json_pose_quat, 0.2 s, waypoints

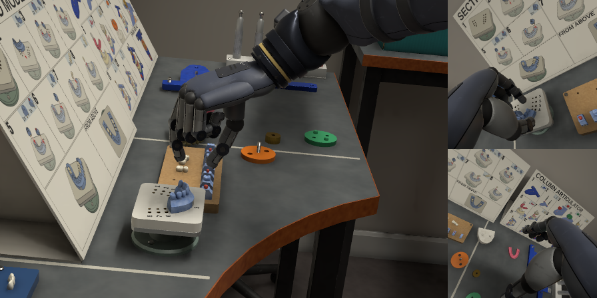R 438 50 311, 0 0 -100, 100 0 0, 96, tips 15 -12 123, 21 106 124, 4 106 125, -13 107 122, -28 104 102. L 511 388 106, 15 7 -99, -94 -29 -16, 14, tips 15 -26 125, 15 -67 125, 7 -43 66, -10 -40 59, -22 -41 53. Camera 361 1225 472, 13 -91 -39, -98 -17 9
{"right": {"position": [0.438, 0.050, 0.311], "rotation": [0.001, 0.707, 0.707, 0.000], "gripper": 0.096, "thumb": [0.015, -0.012, 0.123], "index": [0.021, 0.106, 0.124], "middle": [0.004, 0.106, 0.125], "ring": [-0.013, 0.107, 0.122], "little": [-0.028, 0.104, 0.102]}, "left": {"position": [0.511, 0.388, 0.106], "rotation": [0.072, -0.803, 0.590, -0.042], "gripper": 0.014, "thumb": [0.015, -0.026, 0.125], "index": [0.015, -0.067, 0.125], "middle": [0.007, -0.043, 0.066], "ring": [-0.010, -0.040, 0.059], "little": [-0.022, -0.041, 0.053]}}

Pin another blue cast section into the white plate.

{"right": {"position": [0.439, 0.049, 0.311], "rotation": [0.000, 0.707, 0.707, 0.000]}, "left": {"position": [0.513, 0.335, 0.105], "rotation": [0.045, -0.783, 0.619, -0.027], "middle": [0.006, -0.043, 0.072], "ring": [-0.010, -0.040, 0.062], "little": [-0.022, -0.040, 0.056]}}
